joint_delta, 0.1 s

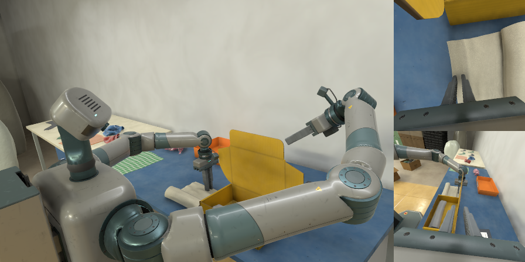R joints 96 38 -73 64 -47 83 -59, 725 -158 362, -1 82 -58, 100 2 0, 25. L joints 83 38 -90 74 86 -84 -53, 720 310 13, 0 0 -100, -100 -2 0, 14. Torso joints 619. Base. Camera -156 -707 751, 61 73 -31, 74 -66 -11

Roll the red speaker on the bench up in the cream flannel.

R500500500500500499499500 L500494500488500501494501 B500500500
